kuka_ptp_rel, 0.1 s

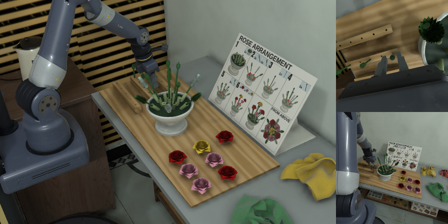R joints -16 37 95 -5 36 19, 516 115 939, 21 0 -98, 1 -100 0, 29. Torso joints 543. Base. Camera -77 -1223 1841, 35 73 -58, 88 -47 -6

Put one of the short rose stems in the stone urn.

PTP_REL {A1 0.01, A2 0.46, A3 0.08, A4 -0.08, A5 -0.54, A6 0.08}
